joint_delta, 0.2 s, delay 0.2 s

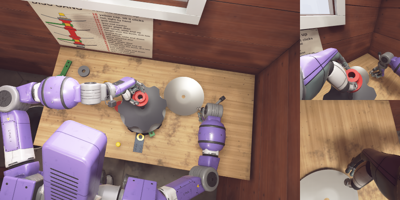R joints 61 51 -27 72 58 -87 136, 537 -420 78, 46 46 -76, -54 -54 -65, 14, tips 15 33 124, 24 61 125, 6 62 125, -10 40 66. L joints 126 28 -82 111 74 -55 83, 475 -117 402, -19 -54 -82, -94 34 0, 20, tips 16 -23 125, 14 -71 125, 7 -45 63, -10 -43 56. Torso joints 392. Base. Camera 219 -202 1349, 25 4 -97, 17 -99 0

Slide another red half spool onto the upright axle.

R499500500500501500499501t500500500i500500500m500500500r500500500 L499489500493491499509485t503475493i504525493m500500500r500500500 B500500500
